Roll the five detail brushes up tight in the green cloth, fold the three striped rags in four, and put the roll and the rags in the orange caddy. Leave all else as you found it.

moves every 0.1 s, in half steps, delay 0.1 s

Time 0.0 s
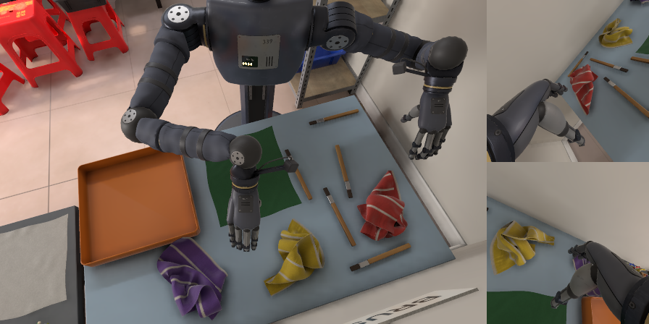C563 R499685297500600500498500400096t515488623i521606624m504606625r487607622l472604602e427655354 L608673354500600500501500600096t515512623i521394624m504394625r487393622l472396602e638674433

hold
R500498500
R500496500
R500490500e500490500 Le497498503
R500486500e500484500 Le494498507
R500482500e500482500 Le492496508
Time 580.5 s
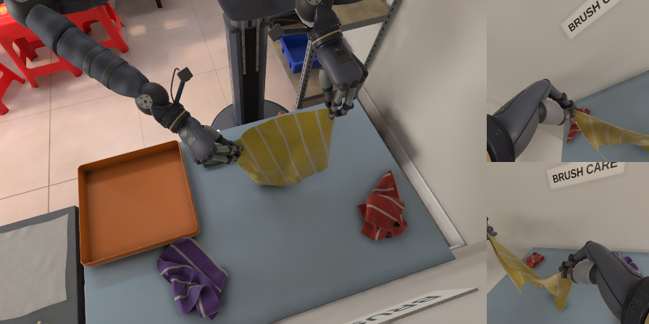C563 R489651333574567509525485404000t514542626i526549625m509553627r490543556l478542550e384596390 L544630344510594467455534583000t515461625i524451625m507451626r490457556l478458551e601566400

R481470496484510525500 L492506506491508512500
R482468496484510525500 L490508508491508512500
R482468496482510527500 L490508508493508513500
R484468496482510527500 L492508506493508513500
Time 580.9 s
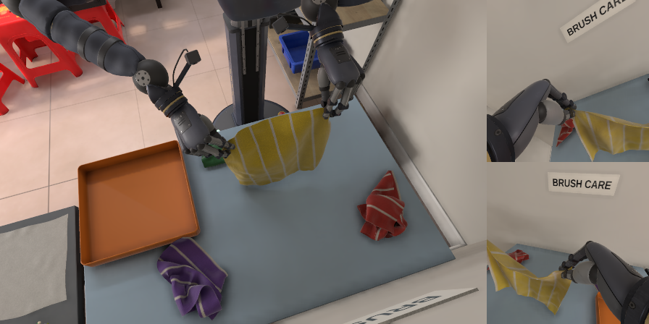C563 R484645331559580495522478405000t514541626i526549625m509553627r490543556l478542550e382593394 L542631346499592461457534583000t515460625i524451625m507451626r490457556l478458551e606570402

R486468497482510527500 L492508506493508513500
R488468497482510525500 L492510506493508513500
R491470496482508523500 L492508506493508511500
R493476496485506519500 L492506506495508511500
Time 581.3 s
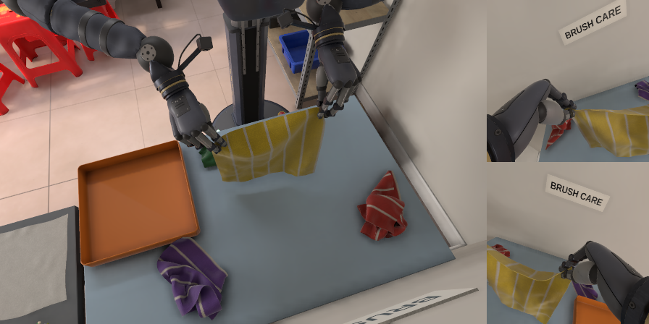C563 R480639330542588479520469407000t514541626i526549625m509553627r490543556l478542550e381592395 L539633347488590457459535584000t515460625i524451625m507451626r490457556l478458551e610574403

R494480499490506516500 L495504505496506509500
R494486499493506513500 L497504503497504505500
R496490499494504509500 L498504501497502503500
hold
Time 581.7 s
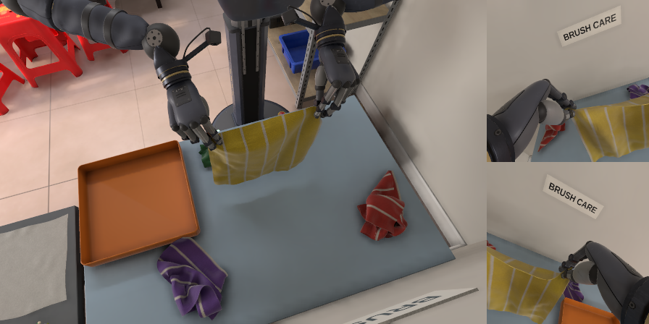C563 R478635329531591471520464409000t514541626i526549625m509553627r490543556l478542550e382590393 L538634348481587455460535585000t515460625i524451625m507451626r490457556l478458551e612577405

R500498500
hold
hold
hold
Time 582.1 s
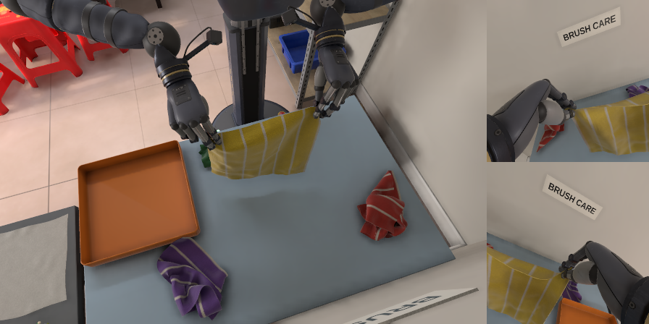C563 R478634329530591470520463409000t514541626i526549625m509553627r490543556l478542550e383590392 L538634348481587455460535585000t515460625i524451625m507451626r490457556l478458551e613577405

hold
hold
hold
hold
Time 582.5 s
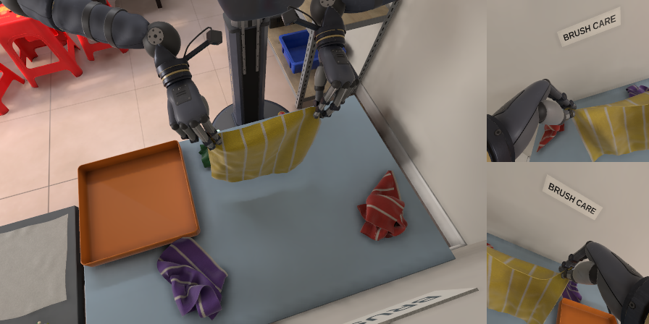C563 R478634329530591470520463409000t514541626i526549625m509553627r490543556l478542550e383590392 L538634348481587455460535585000t515460625i524451625m507451626r490457556l478458551e613577405

hold
hold
hold
hold
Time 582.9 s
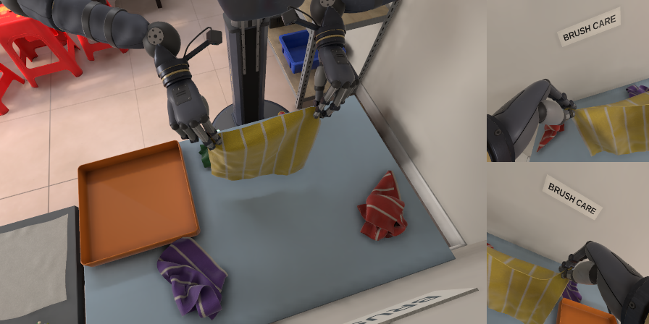C563 R478634329530591470520464409000t514541626i526549625m509553627r490543556l478542550e383590392 L538634348481587455460535585000t515460625i524451625m507451626r490457556l478458551e613577405

hold
hold
hold
hold
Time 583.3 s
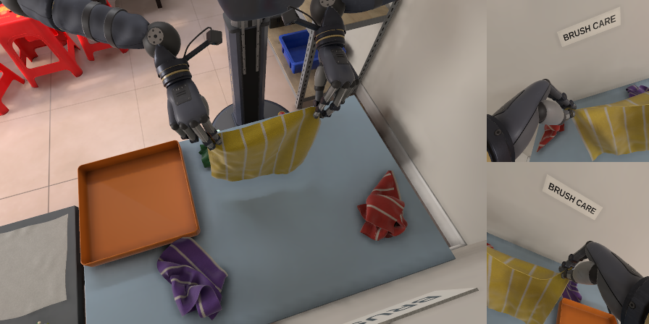C563 R478634329530591470520464409000t514541626i526549625m509553627r490543556l478542550e383590392 L538634348481587455460535585000t515460625i524451625m507451626r490457556l478458551e613577405

hold
hold
R500504500 L500504500e498496500
R500510500 L501510502e498496500
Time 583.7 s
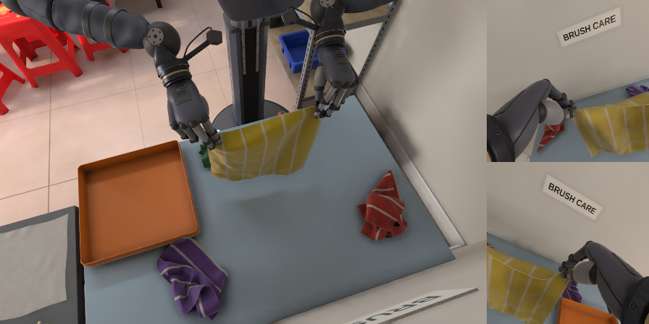C563 R478634329530591470520463409000t514541626i526549625m509553627r490543556l478542550e383590392 L538634348481587455460535585000t515460625i524451625m507451626r490457556l478458551e613577405

R498518500501500502500 L501518502502500500500e500508498
R498526500 L502528500e501518494
R499534498502498500500 L503536497504502501500e503522497
R499540494504498501500e507502489 L503540495e503524497
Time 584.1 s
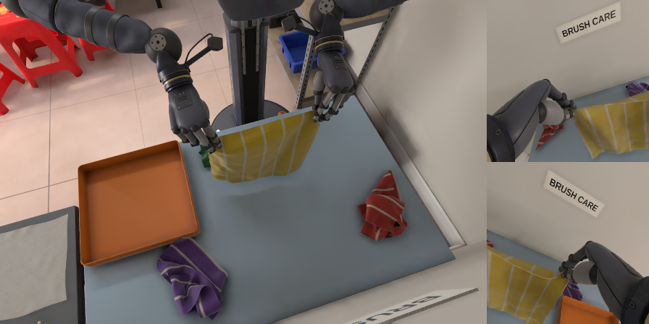C563 R478639329529591471521464409000t514541626i526549625m509553627r490543556l478542550e383590392 L538639348481588456460534585000t515460625i524451625m507451626r490457556l478458551e612579404

R501542486 L507540489504502501500e504524499
R506538481504500501500 L506538481e501522496
R508538475 L510538474504500501500e499520496
R510534467501500502500 L511534470e499518496
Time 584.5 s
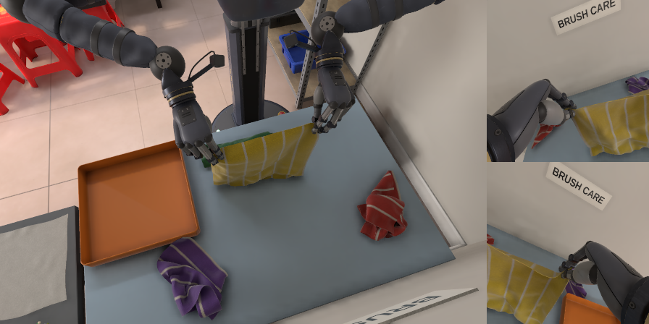C563 R479648326529592474521467408000t514541626i526549625m509553627r490543556l478542550e385591388 L539648345479589459461532587000t515460625i524451625m507451626r490457556l478458551e613584403

R510534463501498502500 L512534466501502502500e499516498
R512532464502498500500 L512532464501502502500e499516498
R512532464502500500500 L512532464e500520498
R512532466 L512532466
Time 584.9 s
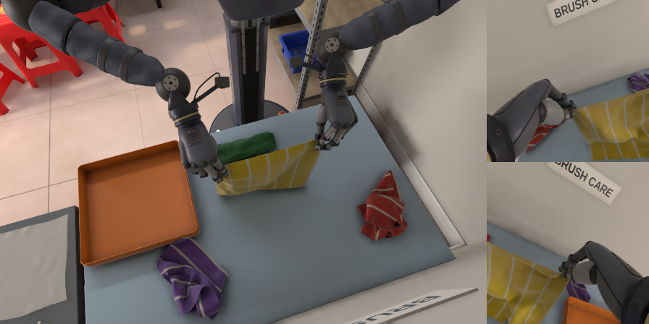C563 R481655318528593476523469408000t514541626i526549625m509553627r490543556l478542550e390591381 L542655337478589460462529587000t515460625i524451625m507451626r490457556l478458551e612587402

R510532465 L512534468
R510532465 L510532465500500500500
R510534467 L510534465
R512534468 L510534465
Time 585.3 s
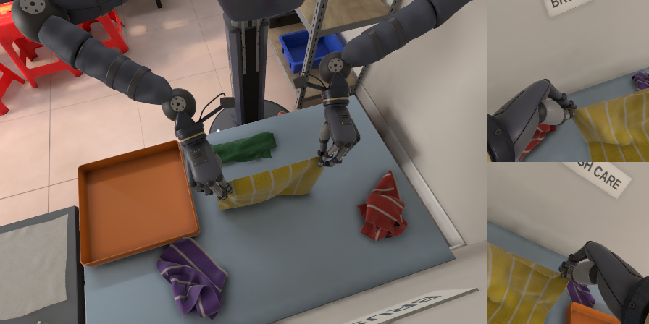C563 R483663310528593476523469407000t514541626i526549625m509553627r490543556l478542550e396593375 L544663329478589461462529588000t515460625i524451625m507451626r490457556l478458551e611593401

R510534465e529510474 L512534468e486516491
R510534465 L512534468
R512534468 L512536468
R512536468498500500500 L510536467498500500500
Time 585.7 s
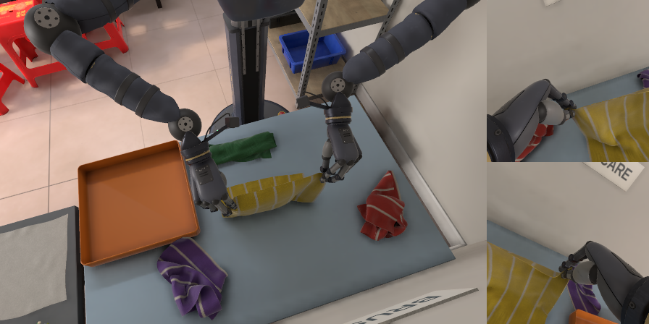C563 R486671303528593476523469407000t514541626i526549625m509553627r490543556l478542550e402596370 L546671322478589461462529588000t515460625i524451625m507451626r490457556l478458551e609597399

R510534467496502499500 L512534466496498499500
R510534467496502499500 L512534468496498499500
R512534468496500499500 L510534467496498499500e481526492
R510536467494500499500 L510534467496498499500e479524491
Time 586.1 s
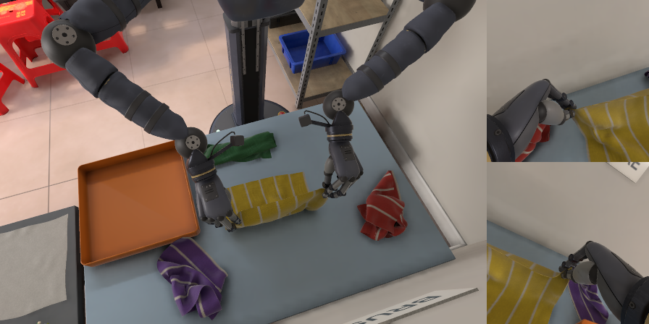C563 R488678295528592474522467408000t514541626i526549625m509553627r490543556l478542550e407602366 L549678315479589459461531587000t515460625i524451625m507451626r490457556l478458551e606604398

R509534469494502499500 L509534469496498499500e481528494
R509530471496502499500 L511532472496498499500e481528494
R508524475496502499500 L507524477496498499500
R506518481 L506518483496500499500
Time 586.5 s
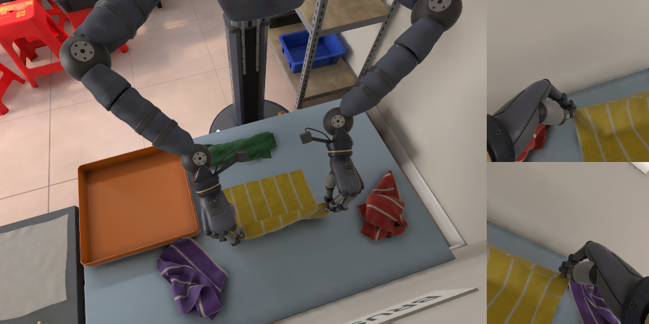C563 R490685289529591471521464409000t514541626i526549625m509553627r490543556l478542550e413608364 L551686308480588456460534585000t515460625i524451625m507451626r490457556l478458551e602609396

R504512491498500500500 L505512489
R501506494 L503506495
L500502498
hold
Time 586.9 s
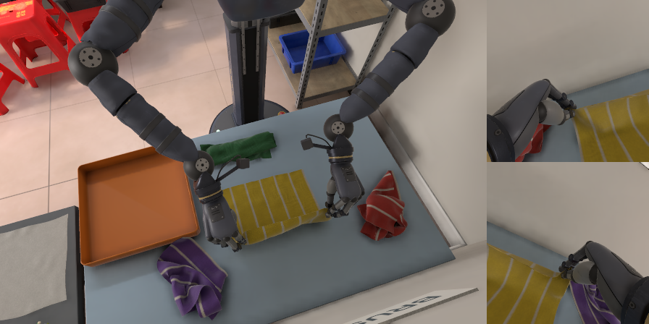C563 R491688286529591470521463409000t514541626i526549625m509553627r490543556l478542550e416612363 L552688305480587455460535585000t515460625i524451625m507451626r490457556l478458551e600612396

hold
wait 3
R499498504 L499498504
R496498507 L496496507498498500500
R493496515499500498500 L494494515
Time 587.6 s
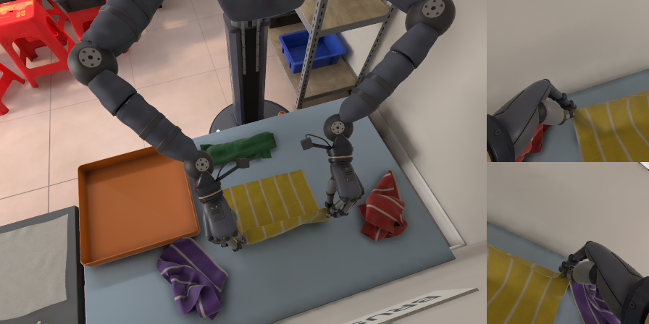C563 R491688287529591470520463409000t514541626i526549625m509553627r490543556l478542550e415612363 L552688306481587455460535585000t515460625i524451625m507451626r490457556l478458551e600613396

R489494520 L493494523
R487492528498500500500e476496513 L491492529498500500500
R486492534496500499500e474492515 L490492533497498497500
R484494535496502499500 L490494537497498497500
